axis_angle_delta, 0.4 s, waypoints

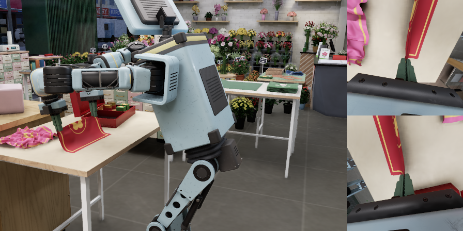R 474 25 97, -17 10 -98, 99 1 -17, 2. L 472 290 95, -19 -7 -98, -98 0 20, 2. Base. Camera -511 1417 525, 36 -90 -25, -93 -37 2

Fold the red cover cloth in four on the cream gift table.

right position: 5.4 0.0 -5.5; rotation: 0.99 -0.11 0.00 0.5; gripper: 0.0
left position: 5.4 0.0 -6.0; rotation: 0.05 -1.00 0.04 2.8; gripper: 0.0
base: 0.0 0.0 0.0
